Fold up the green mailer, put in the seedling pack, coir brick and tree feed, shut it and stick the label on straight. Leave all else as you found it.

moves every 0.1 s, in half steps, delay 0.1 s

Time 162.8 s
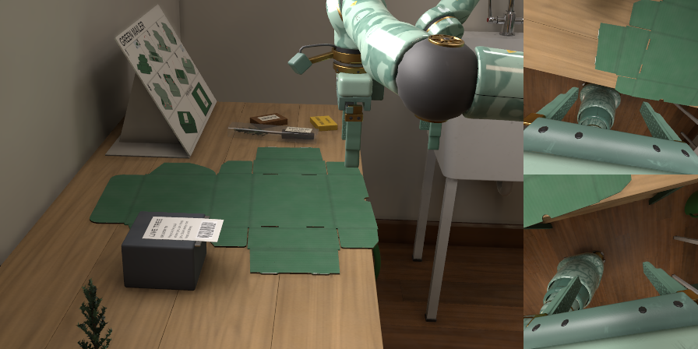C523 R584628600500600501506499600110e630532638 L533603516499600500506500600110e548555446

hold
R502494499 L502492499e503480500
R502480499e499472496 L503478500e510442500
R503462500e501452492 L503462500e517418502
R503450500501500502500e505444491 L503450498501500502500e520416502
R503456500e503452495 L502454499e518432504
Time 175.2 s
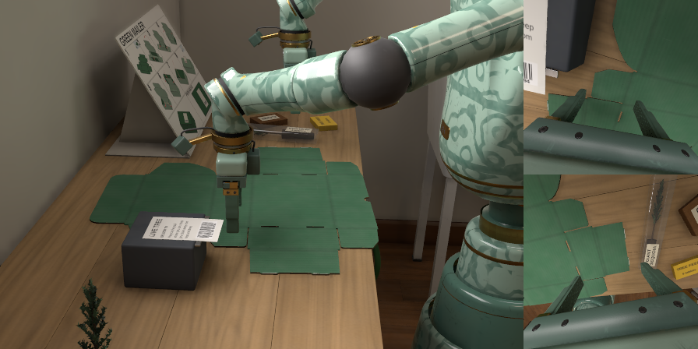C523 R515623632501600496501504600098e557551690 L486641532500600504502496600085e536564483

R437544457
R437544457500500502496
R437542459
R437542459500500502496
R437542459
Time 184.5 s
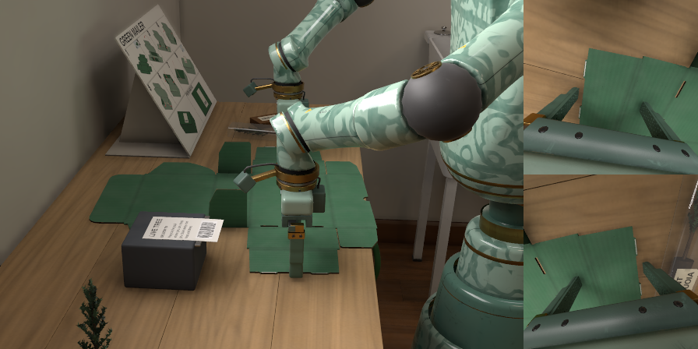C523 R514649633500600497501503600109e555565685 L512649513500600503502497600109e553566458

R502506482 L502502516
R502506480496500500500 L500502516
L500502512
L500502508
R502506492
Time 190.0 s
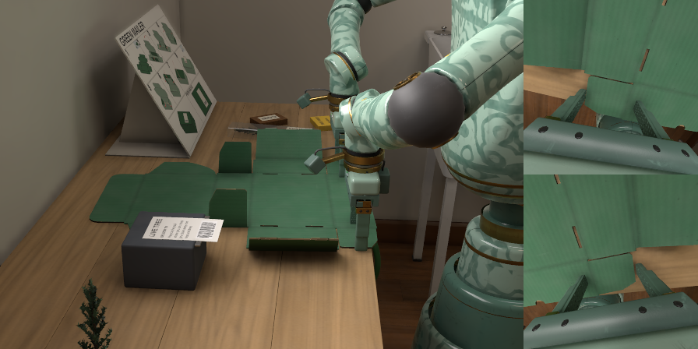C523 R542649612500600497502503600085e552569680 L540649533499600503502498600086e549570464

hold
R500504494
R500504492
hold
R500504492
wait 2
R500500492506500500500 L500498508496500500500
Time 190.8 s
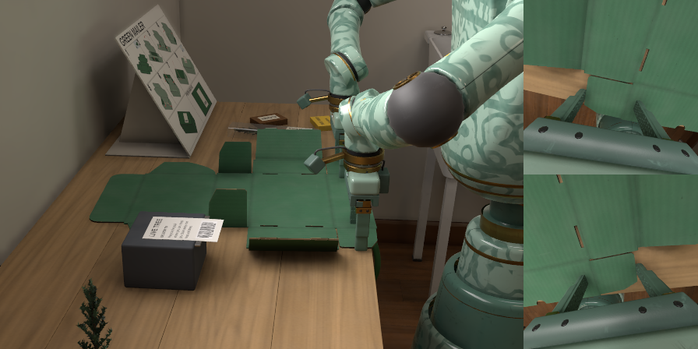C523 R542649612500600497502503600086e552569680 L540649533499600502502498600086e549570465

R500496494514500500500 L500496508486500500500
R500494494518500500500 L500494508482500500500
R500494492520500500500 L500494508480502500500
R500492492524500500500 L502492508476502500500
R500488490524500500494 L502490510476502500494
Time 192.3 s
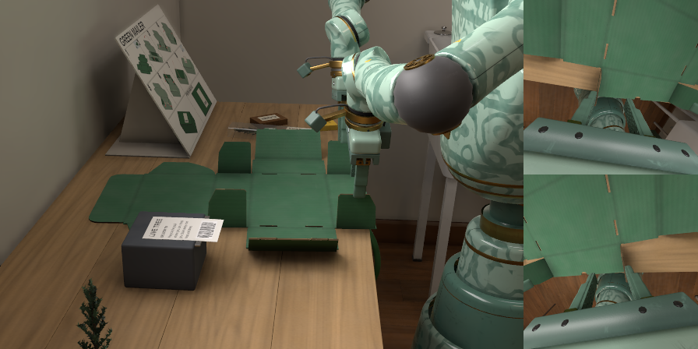C523 R541630600499596473502527596050e554564684 L540630545499596527503473596050e551565460

R501524456478500498500 L503524542520500500500
R501544460486500498500 L503544540514500498500
R500550470 L500548530
R502550484 L502548514
R504546498 L502546502
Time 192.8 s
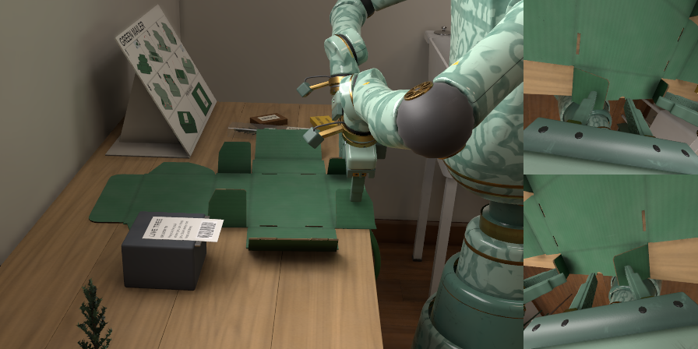C523 R541637590500591459501541591050e555572681 L541637556501591541502459591050e552574463

R502538506 L500540494
R500522506 L500522494
hold
L500504498500498500500
hold
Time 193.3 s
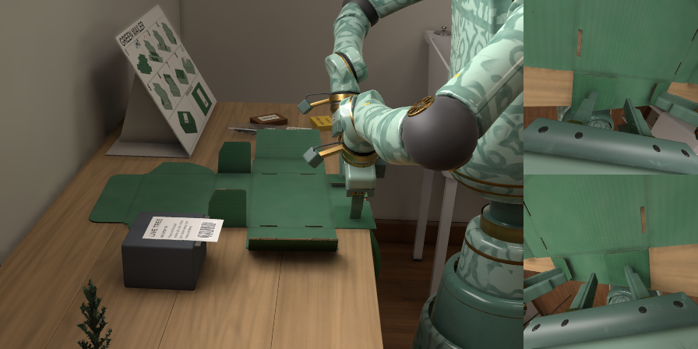C523 R541645590499591458501542591049e557576680 L541645555500591542502458591049e554578464

L502504498500500500500
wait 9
R500500506500500500507 L500500494498500500507
R498472526510500500500 L500472476490500500500
R499442548520502500511 L499442454480500498509
R501430550522500500500 L497430452478500500500
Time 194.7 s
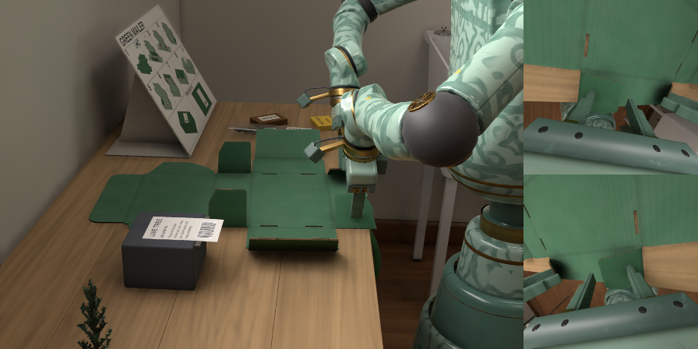C523 R541641594499593462501538593061e557574682 L541641552500593538502462593061e554576462

R503438548522496500505 L493436460478504502506
R503454538520476506500 L488446478482522506500
R500468528516452510505 L482456498488544510506
R502480516512438512500 L476468514494560514500
R502490508510434512505 L472476526496566514506
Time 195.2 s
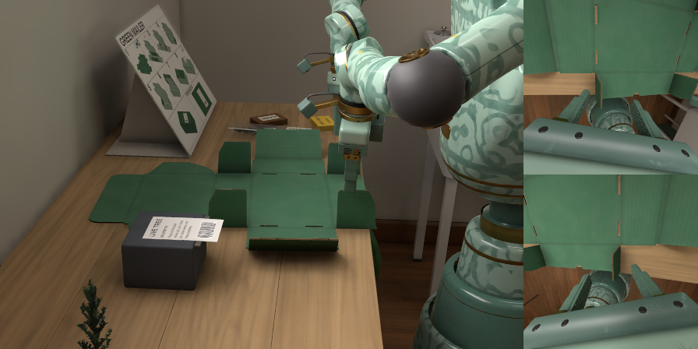C523 R541628604500598479477521595071e554562685 L537626546500597523526478594073e548563462

R502496506508432512500 L469484535498566516500
R500500506508432514505 L465494543498566516504
R500500504508430514500 L463504551498566516500
R500500504508430514504 L459510557500564516503
R500500504508432514500 L455518561502564514500
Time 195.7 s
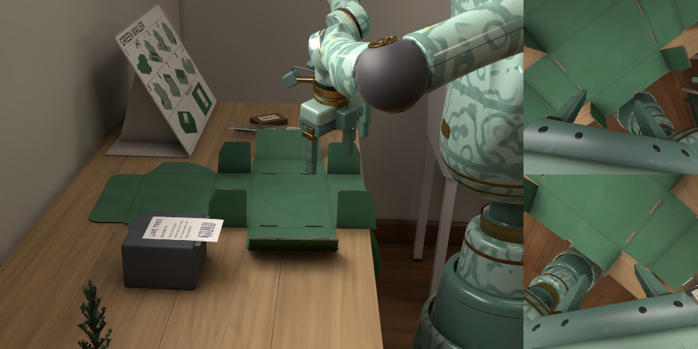C523 R541627605499599487421507561085e551560683 L527624557500598521579487560086e540562474

R500500504510432514505 L453526565502564514503
R500500502510432514500 L455534563502564516500
R500498502508436512500 L459542559502560516500
R500498502504462506500 L467552547500544510500
R502500502502488502500 L475556534500524506500
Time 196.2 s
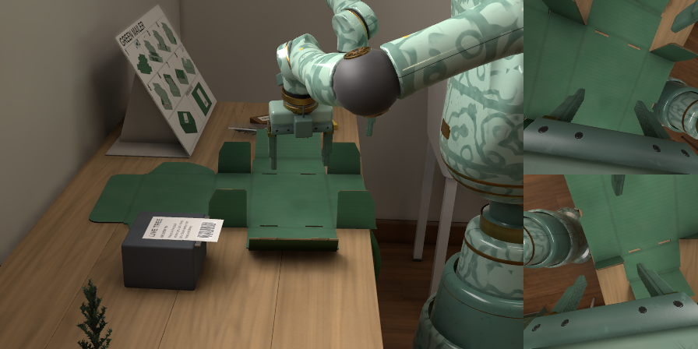C523 R541627606493600493400494504090e549560680 L515633574501598521600498505089e535569492

R502500500 L486536518502510504500
L496512504
hold
hold
L500528500
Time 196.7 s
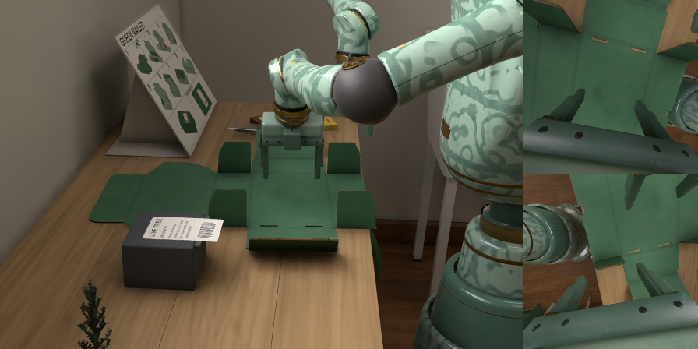C523 R541627606493600493400493502090e549560680 L513640577501598521600500498089e536574498

R500504500 L500554500
R500524500 L500546500
R498546500 L500528498
R498554500 L500520500
R496552498 L502522500
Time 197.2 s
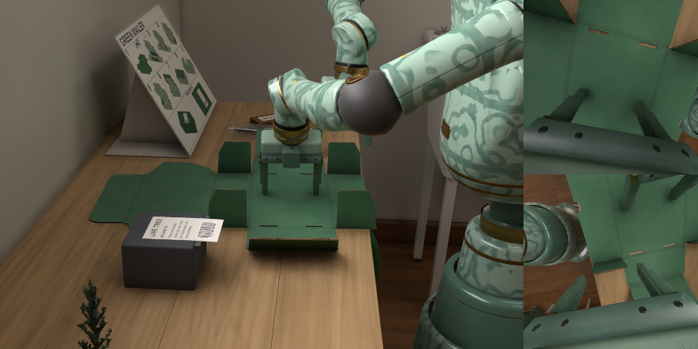C523 R541634606493600494400493502090e550563680 L512648577500598522600501498089e538579500

R486532500 L502524498
R476508502
R474490500
R474480500
R468474501
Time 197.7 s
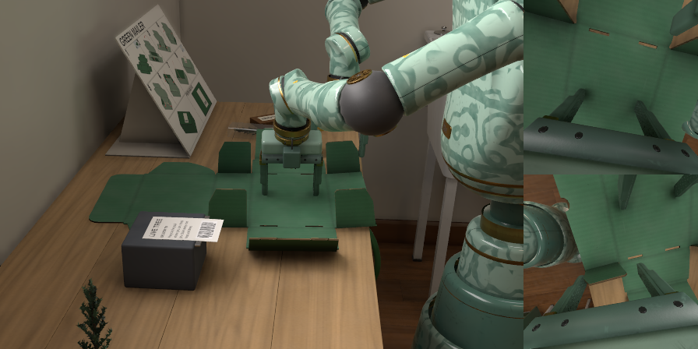C523 R537638606494600493400494502091e550567679 L512648577500598522600501498088e538579500

R460472503500500502500
R452474503
R448478503 L504524500
R444484503
R444490503
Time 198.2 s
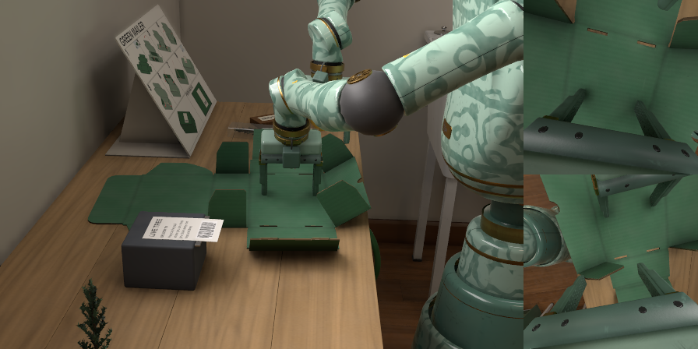C523 R528631606495600493400495502091e548562678 L512648577499598521600501498088e538579500

R444498503
R446506501
R450514503500500500500
R456520503500500494500
R468524503500500494500
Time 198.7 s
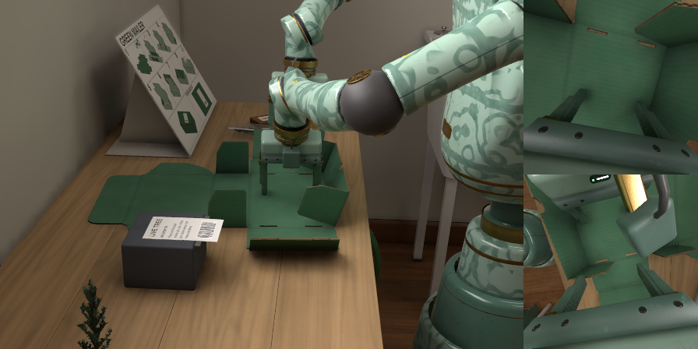C523 R516630606498600492400498502090e545560675 L512648577499598521600501498088e538579500

R480522502502500498500
R492518502
hold
hold
R500514502 L502486500
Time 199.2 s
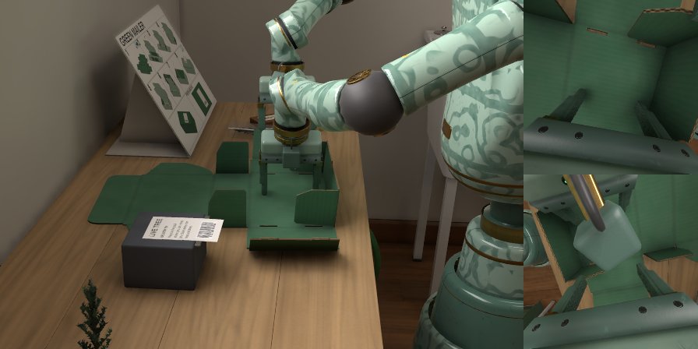C523 R512632606501600493400501502089e543561672 L512648577500598521600501498088e538579500

L502450502500498498495
L502422506500498500500
L508420506500500500481
L520432508500500500500
L532448511500500500496
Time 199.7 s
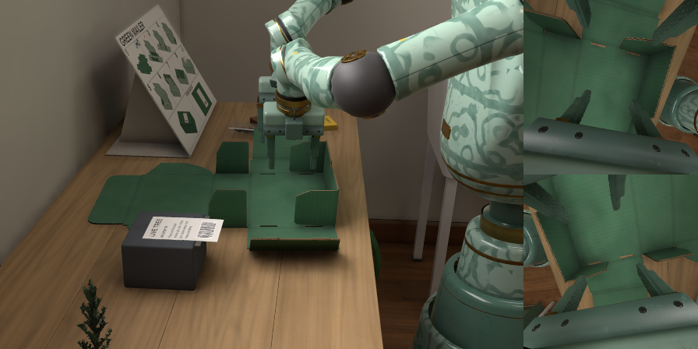C523 R512632606501600493400501502089e543561672 L513633578500598521600501499069e535572498

L546464515
L558476517500500498495
L572488519
L574502517498500500497
L546532511
